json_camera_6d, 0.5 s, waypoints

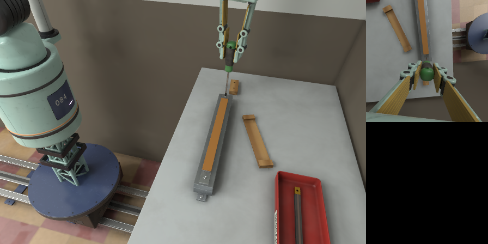R 149 -219 789, 0 73 68, -87 -33 36, 32. Camera 600, -1 -73 -68
{"arm": {"position": [0.149, -0.219, 0.789], "rotation": [-0.488, 0.595, -0.638, -0.873, -0.329, 0.361], "gripper": 0.032}}

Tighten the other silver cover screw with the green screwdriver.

{"arm": {"position": [0.151, -0.219, 0.791], "rotation": [-0.966, 0.181, -0.185, -0.259, -0.661, 0.705], "gripper": 0.000}}
